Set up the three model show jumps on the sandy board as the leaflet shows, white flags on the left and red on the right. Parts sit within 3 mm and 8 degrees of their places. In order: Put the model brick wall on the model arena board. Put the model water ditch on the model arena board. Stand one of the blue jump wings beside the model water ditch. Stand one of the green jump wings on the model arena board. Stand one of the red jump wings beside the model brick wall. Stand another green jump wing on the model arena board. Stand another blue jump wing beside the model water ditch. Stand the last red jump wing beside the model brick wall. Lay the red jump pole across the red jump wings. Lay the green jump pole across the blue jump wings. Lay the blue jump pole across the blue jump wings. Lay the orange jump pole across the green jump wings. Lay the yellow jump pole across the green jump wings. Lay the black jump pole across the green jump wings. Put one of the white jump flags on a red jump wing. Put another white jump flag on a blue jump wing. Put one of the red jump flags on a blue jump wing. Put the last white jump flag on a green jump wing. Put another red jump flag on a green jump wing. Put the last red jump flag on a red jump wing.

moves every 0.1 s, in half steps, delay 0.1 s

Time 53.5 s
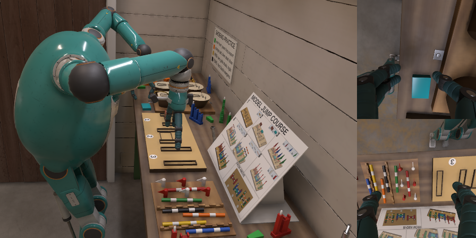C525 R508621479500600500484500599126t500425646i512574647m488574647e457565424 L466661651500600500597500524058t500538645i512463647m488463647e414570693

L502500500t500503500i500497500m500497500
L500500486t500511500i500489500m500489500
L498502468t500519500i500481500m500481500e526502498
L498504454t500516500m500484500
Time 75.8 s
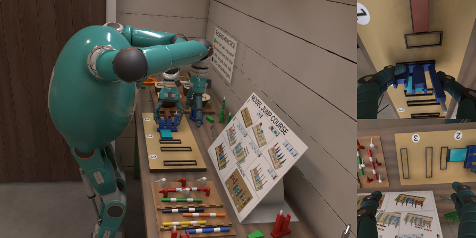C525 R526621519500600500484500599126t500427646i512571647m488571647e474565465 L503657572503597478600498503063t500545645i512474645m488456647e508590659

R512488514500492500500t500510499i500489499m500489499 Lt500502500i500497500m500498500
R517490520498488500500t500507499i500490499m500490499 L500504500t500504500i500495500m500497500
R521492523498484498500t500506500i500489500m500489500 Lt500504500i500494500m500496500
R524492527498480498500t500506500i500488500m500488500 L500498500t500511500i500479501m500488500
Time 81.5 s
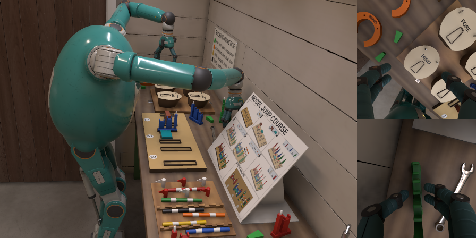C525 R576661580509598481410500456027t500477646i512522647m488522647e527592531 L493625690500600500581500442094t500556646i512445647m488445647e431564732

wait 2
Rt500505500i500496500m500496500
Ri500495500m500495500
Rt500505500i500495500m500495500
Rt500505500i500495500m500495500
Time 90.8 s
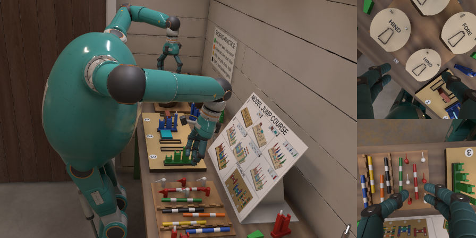C525 R525636471478598501485496599028t500477646i512522647m488522647e477566428 L499625654500600500581500442094t500556646i512445647m488445647e438565696

hold
hold
R513488492497512496500
R530478480497526492500
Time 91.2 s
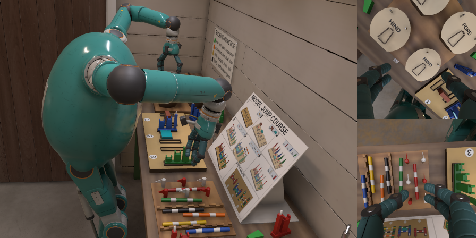C525 R525636471478598501486496599028t500477646i512522647m488522647e477566428 L499625654500600500581500442094t500556646i512445647m488445647e438565696

R548482465496546488500
R562492455496564486500
R566496451498574484500
R564498451500580482500
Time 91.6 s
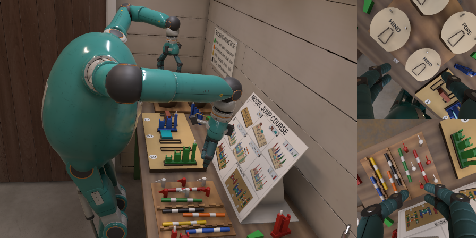C525 R537633463488599505525498597028t500477646i512522647m488522647e477565427 L499625654500600500581500442094t500556646i512445647m488445647e438565696

R558500450501582482500
R552500450506582483500
R547500449510582486500
R547500449512580486500
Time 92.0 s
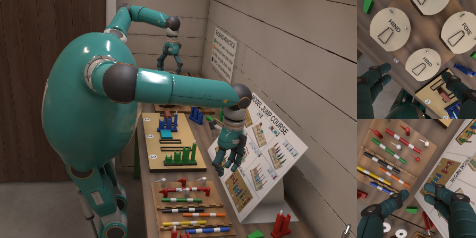C525 R550633452505599510576490564028t500477646i512522647m488522647e475565427 L499625654500600500581500442094t500556646i512445647m488445647e438565696

R547500449516580488500
R548502453521580489500
R553502458523580489500
R555502462525578490500
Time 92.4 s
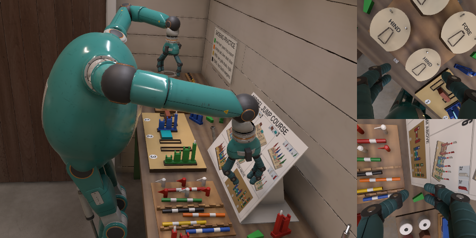C525 R561633441521596516597478506028t500477646i512522647m488522647e474565427 L499625654500600500581500442094t500556646i512445647m488445647e438565696

R562500465529578492500
R566502467531576494500
R570504468535574493500
R573506470538572495500e538522509
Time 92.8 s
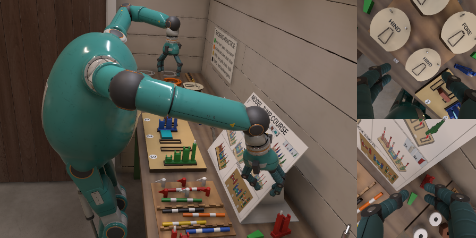C525 R575633434536591521582480446028t500477646i512522647m488522647e479569427 L499625654500600500581500442094t500556646i512445647m488445647e438565696

R567518473534562495500
R558528478530550496500
R534534485522536497500
R517530494512522498500
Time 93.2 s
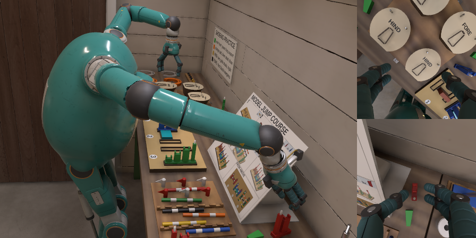C525 R589638429548584525550497413028t500477646i512522647m488522647e488575429 L499625654500600500581500442094t500556646i512445647m488445647e438565696

R504518497506510499500
R500506500
hold
hold
R489512508523496493500
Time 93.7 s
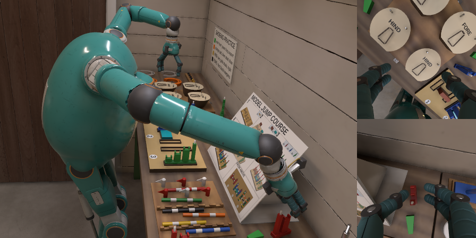C525 R590641428550583525543500410028t500477646i512522647m488522647e489578430 L499625654500600500581500442094t500556646i512445647m488445647e438565696

R480528513542494486500
R485554506533496489500
R496572503515498494500e504562497
R500568502e504560499
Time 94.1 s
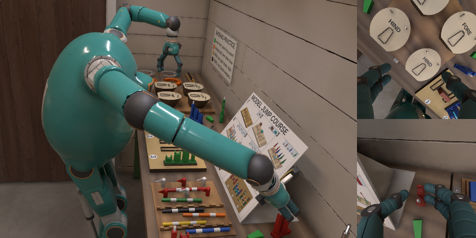C525 R588647430555572542546516413028t500477646i512522647m488522647e488583428 L499625654500600500581500442094t500556646i512445647m488445647e438565696

R498550498e502542500
R500522500
hold
R500498500
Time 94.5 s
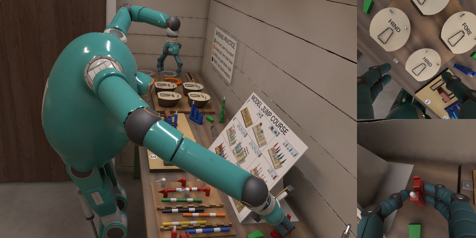C525 R588658430555571544547517413028t500477646i512522647m488522647e488593428 L499625654500600500581500442094t500556646i512445647m488445647e438565696

hold
hold
hold
R502500498
R501500496
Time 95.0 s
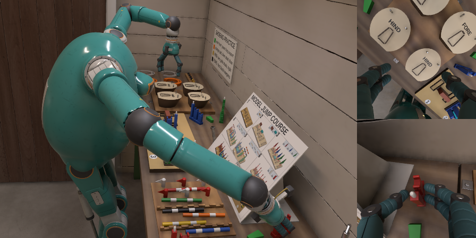C525 R588658430555571544547517413028t500477646i512522647m488522647e488593428 L499625654500600500581500442094t500556646i512445647m488445647e438565696

hold
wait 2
Rt500505500i500494500m500494500
hold
Rt500505500
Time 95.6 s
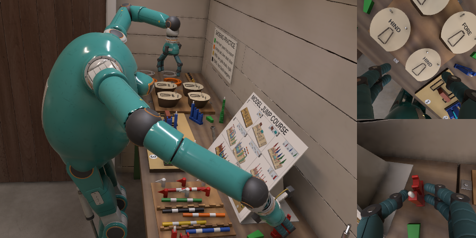C525 R588658430555571544547517413026t500478646i512521647m488521647e488593428 L499625654500600500581500442094t500556646i512445647m488445647e438565696

Rt500505500i500494500m500494500
Rt500505500i500494500m500494500
Rt500505500i500494500m500494500
Rt500505500i500494500m500494500
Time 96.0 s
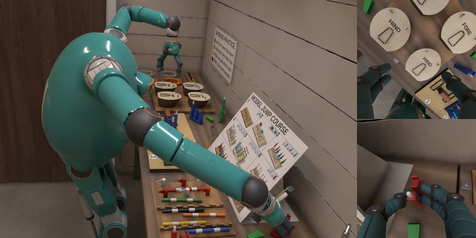C525 R588658430555571544547517413013t500484646i512514647m488514647e488593428 L499625654500600500581500442094t500556646i512445647m488445647e438565696

Rt500500499i500494500m500499500
Rt500502499i500498499m500497499
Rt500508497i500495497m500493497
Rt500514495i500493496m500489496
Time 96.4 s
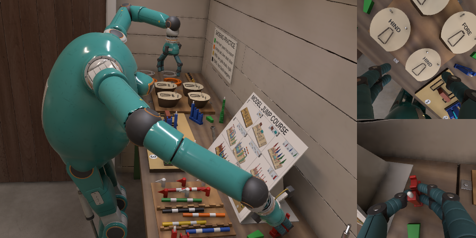C525 R588658430555571544547517413009t500485646i512509648m488512648e488593428 L499625654500600500581500442094t500556646i512445647m488445647e438565696

Rt500517493i500489495m500487495
R500486498t500515493m500487494e494502497
R497460496i500488494e487492494
R495430493496498501500i500488495e485472492
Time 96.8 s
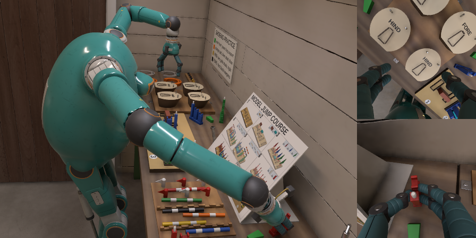C525 R588657430555571544547517413005t500488645i512510647m488511647e488593428 L499625654500600500581500442094t500556646i512445647m488445647e438565696

R494398489490490501500e489458495
R488386489484482502500e494444501
R485380494478478501500e494442501
R469386510474474502500e482434499
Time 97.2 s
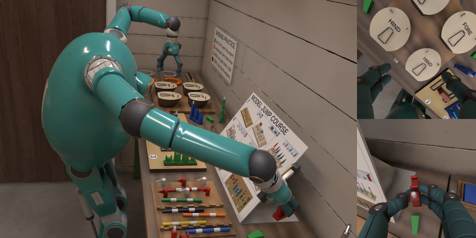C525 R586637428552574542553511416005t500488645i512510647m488511647e485584427 L499625654500600500581500442094t500556646i512445647m488445647e438565696

R447416540475470506500
R434432560474468504500
R424470575473464506500
R423486583475462506500
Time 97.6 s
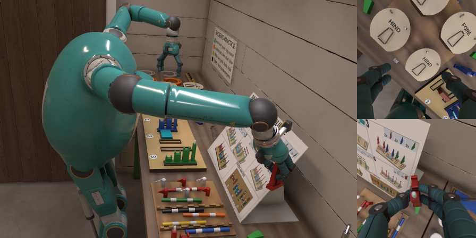C525 R575617435542583536570496429005t500488645i512510647m488511647e477569426 L499625654500600500581500442094t500556646i512445647m488445647e438564696

R423494585477460507500
R426498589477458509500
R428500593477456509500
R434500594479454511500
